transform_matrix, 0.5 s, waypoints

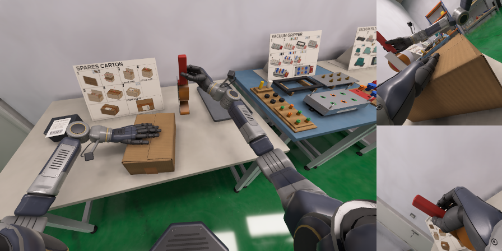R 687 -13 1048, -1 98 21, 98 -3 18, 16, tips 16 31 124, 21 62 126, 4 61 125, -12 59 121, -28 59 109. L 473 183 812, 10 -45 -89, -18 87 -46, 29, tips 56 -104 74, 27 -144 97, 5 -153 102, -17 -145 97, -40 -123 85. Base. Head -3 47. Camera 113 -4 1320, 68 -4 -73, -5 -100 0
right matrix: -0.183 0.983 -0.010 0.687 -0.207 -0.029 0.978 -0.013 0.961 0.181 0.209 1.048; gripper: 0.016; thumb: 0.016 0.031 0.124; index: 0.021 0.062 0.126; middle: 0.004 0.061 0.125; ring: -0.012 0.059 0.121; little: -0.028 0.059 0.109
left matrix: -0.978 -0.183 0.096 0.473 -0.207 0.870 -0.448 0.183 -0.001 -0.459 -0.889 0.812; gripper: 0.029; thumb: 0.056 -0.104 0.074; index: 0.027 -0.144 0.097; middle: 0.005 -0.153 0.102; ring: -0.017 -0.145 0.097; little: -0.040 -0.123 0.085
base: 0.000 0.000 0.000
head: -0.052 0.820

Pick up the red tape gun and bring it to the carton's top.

right matrix: -0.205 0.979 -0.014 0.684 -0.202 -0.028 0.979 0.107 0.958 0.203 0.204 1.052; gripper: 0.001; thumb: 0.014 0.060 0.112; index: 0.020 0.043 0.119; middle: 0.005 0.053 0.122; ring: -0.012 0.056 0.120; little: -0.027 0.059 0.108
left matrix: -0.978 -0.184 0.096 0.473 -0.208 0.879 -0.429 0.184 -0.006 -0.439 -0.898 0.804; gripper: 0.027; thumb: 0.055 -0.103 0.075; index: 0.027 -0.142 0.098; middle: 0.004 -0.150 0.105; ring: -0.018 -0.144 0.099
